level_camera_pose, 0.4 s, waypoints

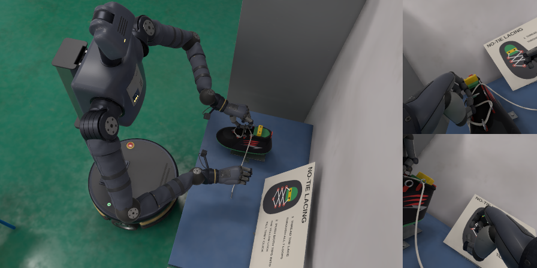R 250 1531 657, 77 64 7, 64 -77 -4, 4, tips 17 33 106, 18 61 108, 6 43 74, -10 40 66, -22 39 60. L 254 1497 866, 50 79 -36, -80 58 16, 0, tips 17 -37 106, 19 -52 108, 7 -45 63, -10 -43 56, -22 -42 50. Base. Camera 1637, 3 87 49, 100 -4 0
R562883414577564507564423496004t500500500i500500500m500500500r500500500l500500500 L563874467550579464420558516000t500500500i500500500m500500500r500500500l500500500 B500500500

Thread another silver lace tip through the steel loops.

R562883414577564507564423495005 L564877465550579464420558515001t500494497i501505497l501502501
